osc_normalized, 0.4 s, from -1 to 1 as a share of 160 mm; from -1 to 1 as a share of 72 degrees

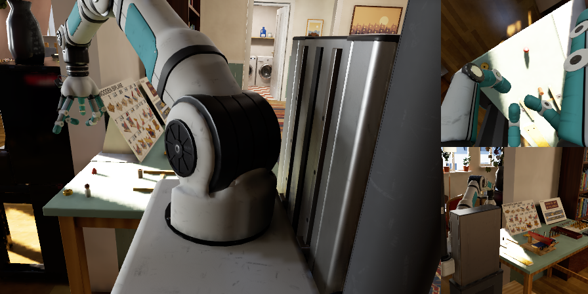R 473 -554 188, 0 0 -100, -100 -9 0, 28, tips 0 -22 133, 110 -36 132, 13 18 133, -13 17 133, -112 -37 129. Base. Camera 73 359 455, -3 -94 -34, -100 2 4

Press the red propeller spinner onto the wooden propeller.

[0.005, -0.050, -0.140, 0.001, 0.001, 0.034, 0.64, 0.000, 0.000, 0.000, 0.000, 0.000, 0.000, 0.000, 0.000, 0.000, 0.000, 0.000, 0.000, 0.000, 0.000, 0.000, 0.000, 0.000, 0.000]
